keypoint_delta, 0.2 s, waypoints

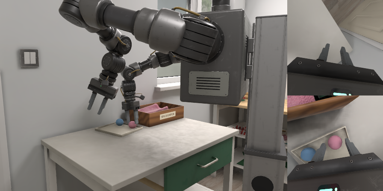R -67 367 1369, 10 99 -10, 69 -14 -71, 62. L -203 209 981, -40 91 6, -91 -40 13, 36. Base. Camera 410, 0 15 99, 100 0 0

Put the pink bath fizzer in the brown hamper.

R502513498500500500500500500
